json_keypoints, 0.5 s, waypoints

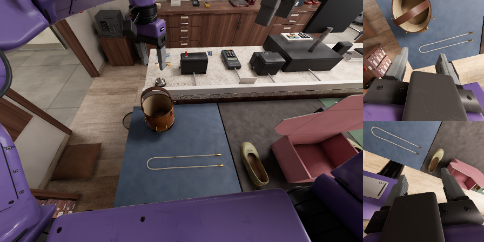R 435 -238 1437, -1 1 -100, 51 -86 -1, 69. L 543 45 1280, 0 0 -100, -51 -86 0, 60. Base. Head -6 56. Camera 122 -8 1530, 56 -6 -83, -10 -99 0
{"right": {"points": [436.8, -239.4, 1557.0, 412.3, -200.3, 1437.6, 458.0, -276.6, 1436.4]}, "left": {"points": [543.0, 44.7, 1400.0, 522.0, 10.5, 1280.0, 563.0, 79.2, 1279.9]}, "base": [0.0, 0.0, 0.000], "head": [-0.104, 0.976]}

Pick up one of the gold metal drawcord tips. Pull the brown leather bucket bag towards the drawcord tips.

{"right": {"points": [508.2, -235.5, 1531.4, 468.6, -223.8, 1411.5, 547.3, -246.7, 1411.3]}, "left": {"points": [594.2, 69.0, 1306.2, 556.0, 57.2, 1186.2, 632.3, 81.1, 1186.2]}, "head": [-0.104, 0.974]}
